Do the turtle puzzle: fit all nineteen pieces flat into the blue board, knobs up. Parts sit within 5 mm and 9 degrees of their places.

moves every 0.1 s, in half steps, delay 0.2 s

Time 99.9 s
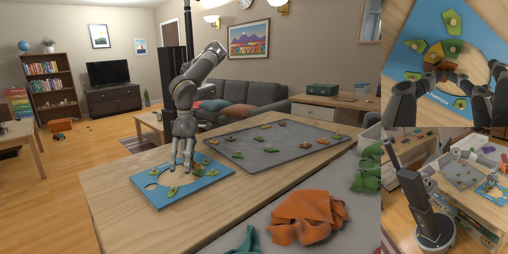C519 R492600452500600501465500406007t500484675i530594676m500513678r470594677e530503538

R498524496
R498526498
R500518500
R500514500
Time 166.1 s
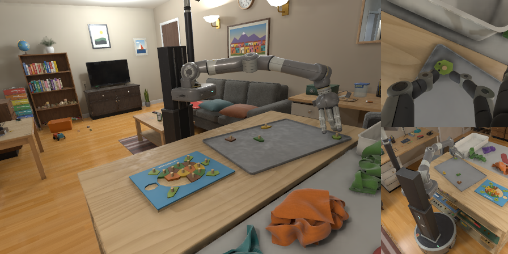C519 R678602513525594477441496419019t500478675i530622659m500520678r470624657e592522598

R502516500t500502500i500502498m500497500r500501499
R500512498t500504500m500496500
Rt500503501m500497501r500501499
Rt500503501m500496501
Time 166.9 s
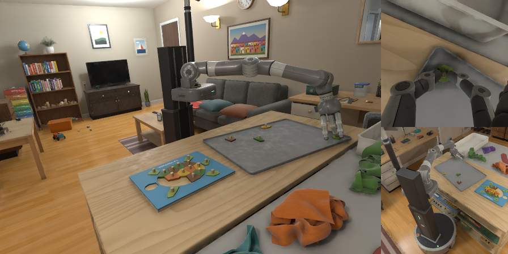C519 R679609512526594477442496419009t500482676i530624657m500514679r470625657e591527594

Rt500504498i500493506m500487496r500493506
R500498500t500505498i500493506m500489496r500493506
R500488500t500506498i500492506r500492506
R500472500i500492506r500492506
R500454500i500492506r500492506
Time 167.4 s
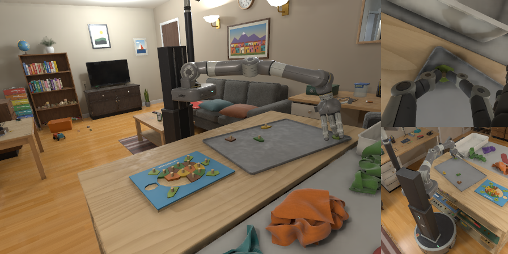C519 R679608512526594477442496419007t500482676i530619662m500513678r470619661e591527594

R496446502i500492505r500492505
R479460514i500492505r500492505e510464545
R460484525i500492505r500492505
R445494537i500492505r500492505
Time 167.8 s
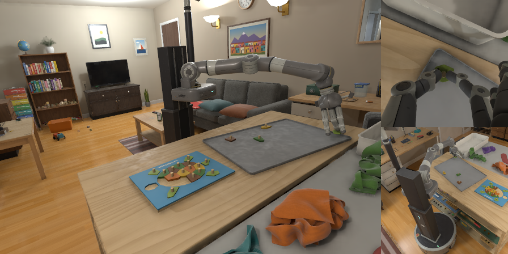C519 R679600512526594477442496419007t500482676i530609669m500513678r470610668e591521596

R433494541r500492504
R425492546
R418490553e492440581
R410492559r500497501e486442581
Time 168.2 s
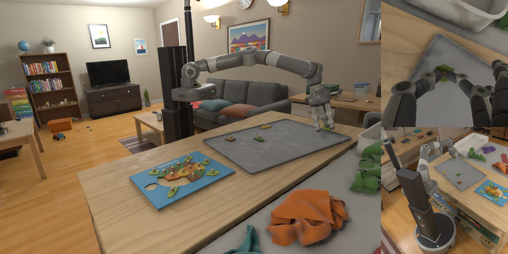C519 R668597519527594477442497419007t500482676i530600675m500513678r470600674e593510613

R406492560
R406492560
R406492560
R406492560e466444557
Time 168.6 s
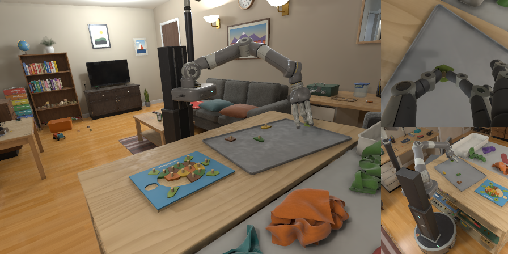C519 R648595531527593477442496419007t500482676i530599675m500513678r470595676e590495631

R406490560e464448553
R408490559e458446550
R408490558e455448544
R410492555e455452538
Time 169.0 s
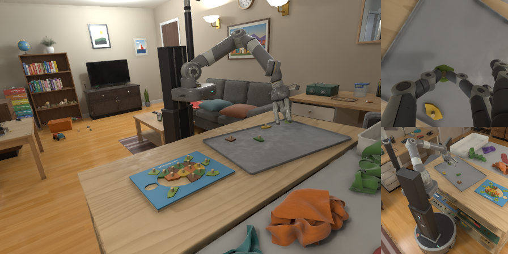C519 R627593545527594477442496419007t500482676i530599675m500513678r470595676e582482644

R423494546
R443494535
R471496516
hold
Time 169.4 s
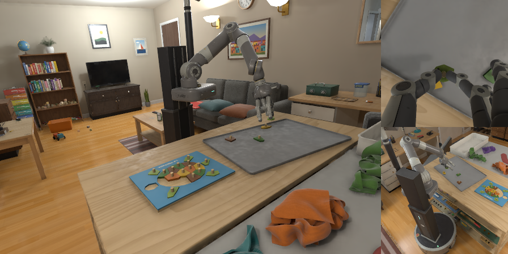C519 R608591557526594477442496419007t500482676i530599675m500513678r470595676e572470652

hold
hold
R500500500
hold
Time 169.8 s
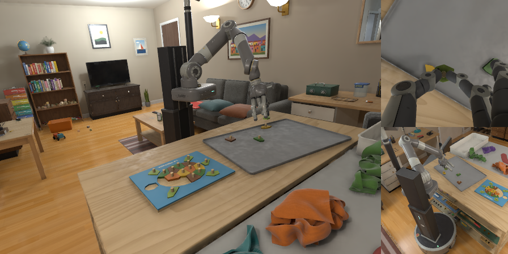C519 R605591559526594477442496419007t500482676i530599675m500513678r470595676e569468654

hold
hold
R500500502
B499500505
R500500500 B498500513
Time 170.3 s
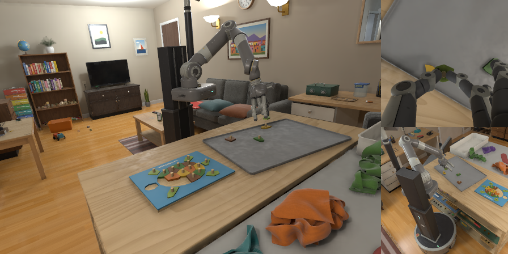C519 R605591560526594477441496419007t500482676i530599675m500513678r470595676e570468654

B498500522
B497500531
R502500502 B495500539
B494500547
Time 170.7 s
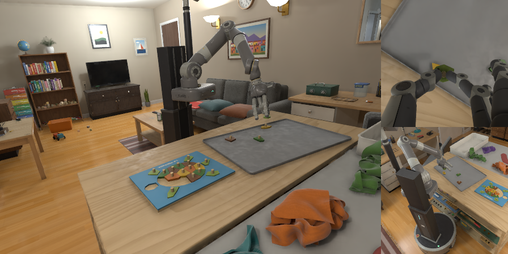C519 R608591566527594478446496416007t500482676i530599675m500513678r470595676e568468657

B493500554
B493500560
B492500565
B491499570
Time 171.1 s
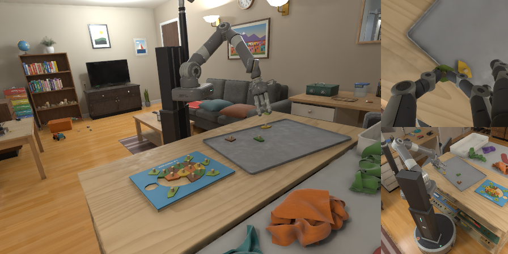C519 R615591587530594483459496409007t500482676i530599675m500513678r470595676e562468670

R500498502 B491499574
B491499577
R500500500 B491499578
B490499579
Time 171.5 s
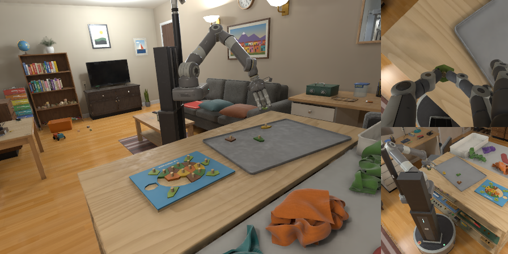C519 R619591618533594489480496402007t500482676i530599675m500513678r470595676e550468687

Rt500507497i500500499m500492497 B490499580
B490499579
Ri500499500 B491499577
Ri500496501m500491497 B491499574
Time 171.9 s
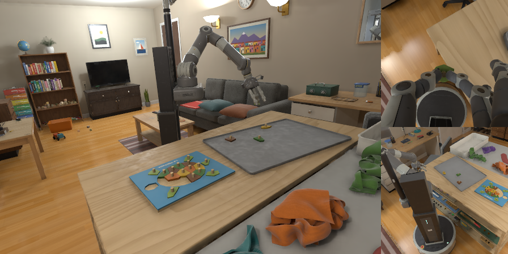C519 R615591654534594498504496400007t500483676i530598675m500513678r470595676e532468703

B491499570
B492499565
B493499560
B493499554
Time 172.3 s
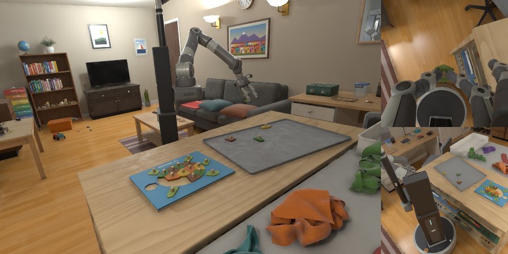C519 R605591684534594505527496404007t500483676i530594676m500513679r470595676e511468714

B494500547
R500500498 B495500540
B496500532
R502500498 B498500524
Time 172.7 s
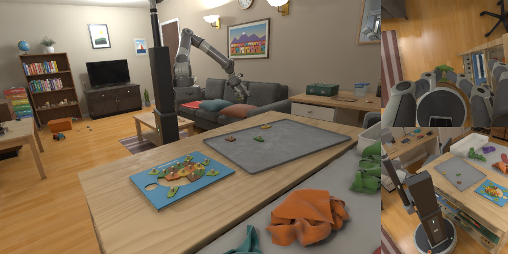C519 R593591704533594511542496409007t500483676i530594676m500513679r470595676e495468719

B499500515
R504500498 B499500507
R502500498 B495500501
B488500500
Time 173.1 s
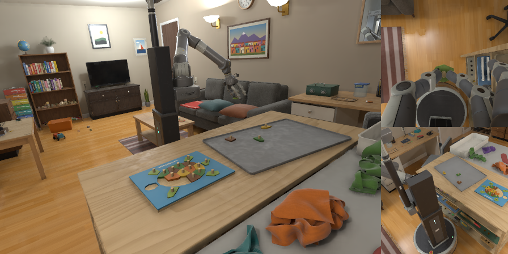C519 R588591711532594513547496412007t500483676i530594676m500513679r470595676e488468720

B479500499
B469500499
B460500498
B453500498
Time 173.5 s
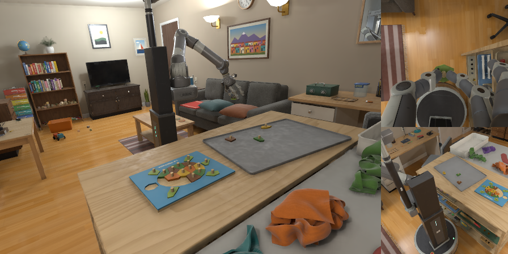C519 R582591708532594513548496412007t500483676i530594676m500513679r470595676e483468718

B447500499
B442500499
B438500499
B434500500
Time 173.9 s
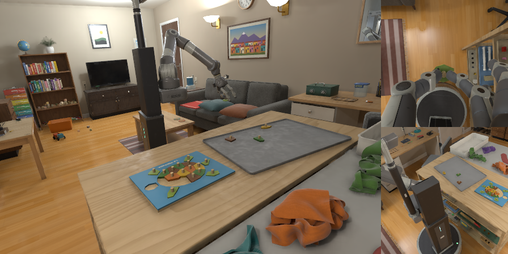C519 R562591699532594513548496412007t500483676i530594676m500513679r470595676e465468709

B432500500
B433500500
B434500500
B436500500
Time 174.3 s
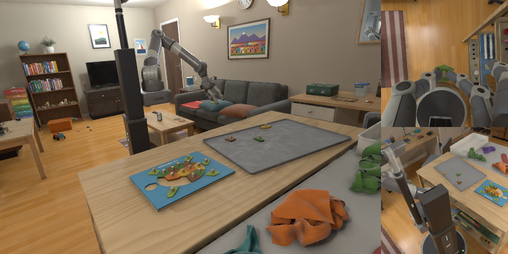C519 R535591686532594513547496412007t500483676i530594676m500513679r470595676e439468697

B439500500
B445500500
B451500500
B458500500
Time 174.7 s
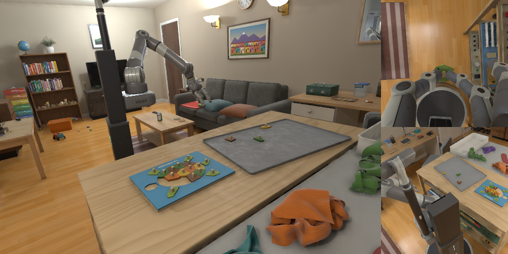C519 R510591674532594513547496412007t500483676i530594676m500513679r470595676e413468685

B466500500
B475500500
B484500500
B493500500
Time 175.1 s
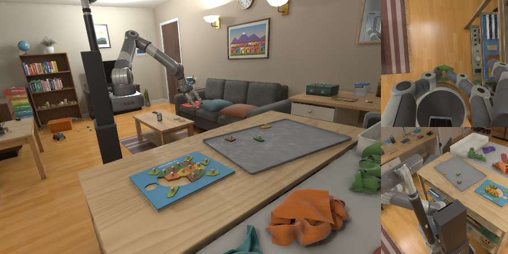C519 R494591667532594513547496412007t500483676i530594676m500513679r470595676e396468677

B500500497
B504500490
B506500481
B508500473
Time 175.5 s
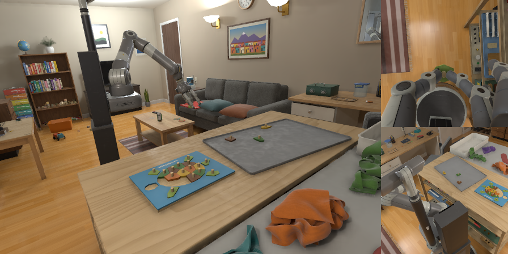C519 R493591665532594513547496412007t500483676i530594676m500513679r470595676e392468675

R502500498 B510500465
B512499457
B514499450
B516499445
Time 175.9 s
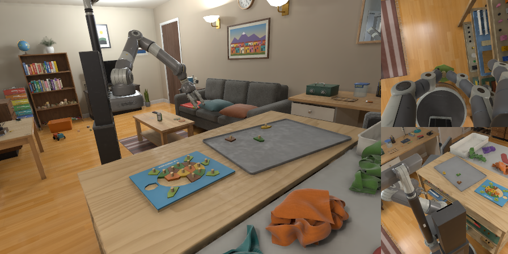C519 R503591655533594509538496408007t500483676i530594676m500513679r470595676e402468675

B518499439
R500500498 B519499434
B520499429
B521498425
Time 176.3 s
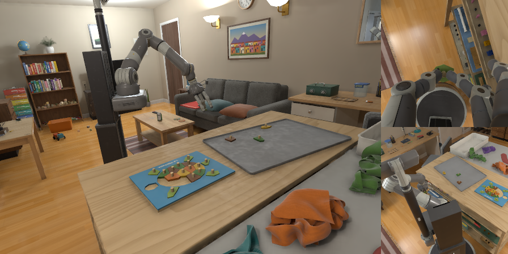C519 R519591633534594503521496402007t500483676i530594676m500513679r470595676e422468671

B522498422
R502500498 B523498422
B523498421
B523498420
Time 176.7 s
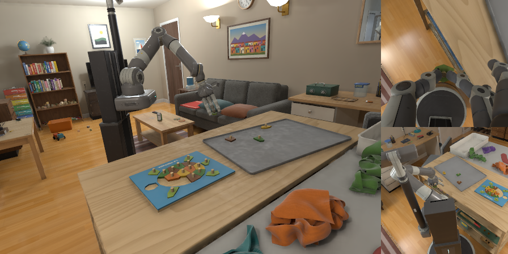C519 R533591600534594495497496400007t500483676i530594676m500513679r470595676e448468660

B523498421
B523498422
B522498425
B520498428
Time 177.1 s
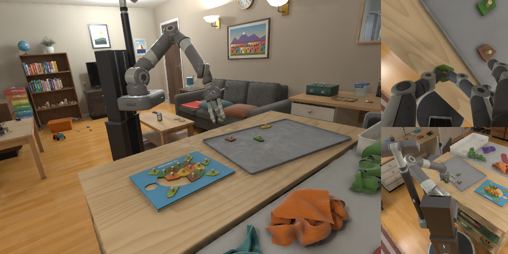C519 R540591563532594487473496404007t500483676i530594676m500513679r470595676e472468642

B519498431
B518498436
B517499443
B515499449
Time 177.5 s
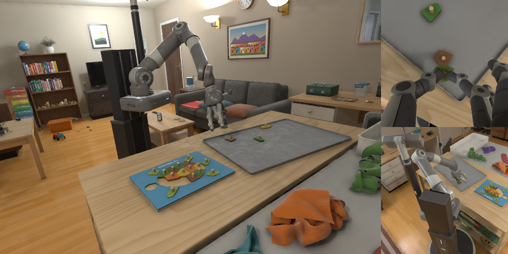C519 R538591530528594480452496412007t500483676i530594676m500513679r470595676e490468621

B513499454
R500500502 B511499460
B508499468
B506499476
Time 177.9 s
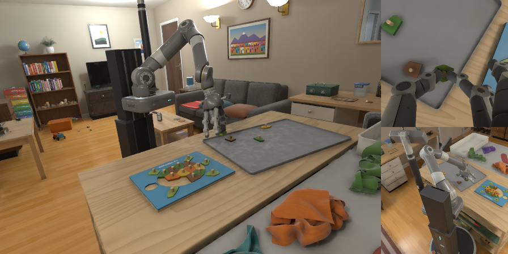C519 R532591508525594476439496421007t500483676i530594676m500513679r470595676e499468604

B504499484
R500498502
hold
hold
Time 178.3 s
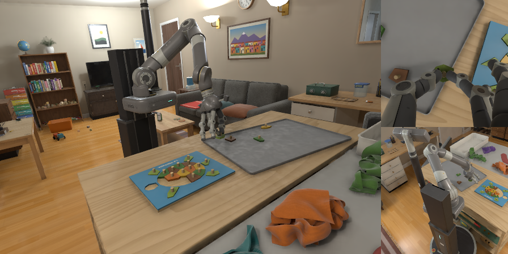C519 R529591499523594475435496425007t500483676i530594676m500513679r470595676e502468596

hold
hold
R500500500
hold
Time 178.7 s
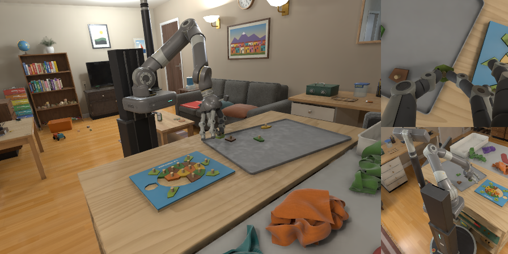C519 R529591499523594475434496425007t500483676i530594676m500513679r470595676e502468596

hold
R489500489500490500500 B500500500
R478498478500476500500
R465498465500462500500
R456498455500452500500
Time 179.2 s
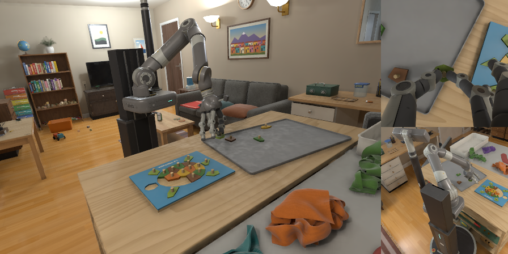C519 R528591499524594475437496423007t500483676i530594676m500513679r470595676e502467594

R452498448502448500500e485476393
R447498444502442500500e492492394
R445500444500440500500e485498393
R445500444500440500500e477498389
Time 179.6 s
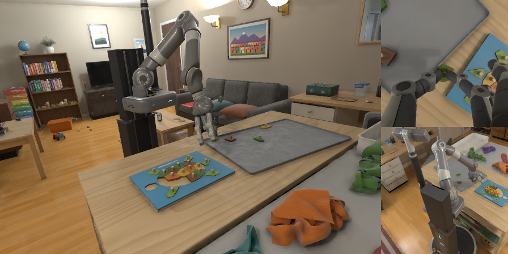C519 R519591489531594485467496406007t500483676i530594676m500513679r470595676e499461574

R447498442502440500500e473504392
R445500440502438500500e471512394
R443500438500434500500e468518398
R441500435500430500500e466524400
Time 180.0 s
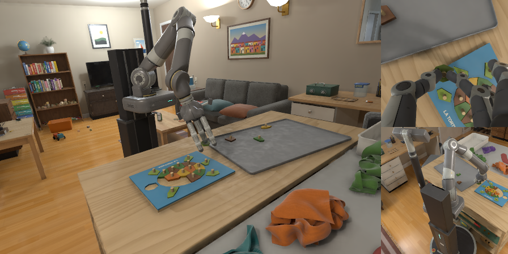C519 R508591477534594501513496401007t500483676i530594676m500513679r470595676e494461550

R438500433500430500500e464530405
R438500431500430500500e463532411
R438500433500430500500e463536417
R439500435500428500500e464540425
